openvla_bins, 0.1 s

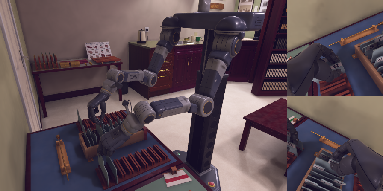R -215 124 866, 7 99 15, -86 14 -49, 0, tips 15 39 124, 23 52 125, 6 52 125, -10 43 56, -22 41 51. L -146 226 752, -22 76 62, 86 -14 48, 15, tips 15 -32 124, 24 -62 126, 7 -62 125, -10 -40 66, -21 -39 59. Base. Camera 600, 1 -92 -39

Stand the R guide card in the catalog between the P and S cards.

128 128 128 128 128 128 0 128 128 128 128 128 128 128 128 128 128 128 128 128 128 128 128 128 128 128 128 128 40 128 128 128 128 128 128 128 128 128 128 128 128 128 128 128 128 128 128
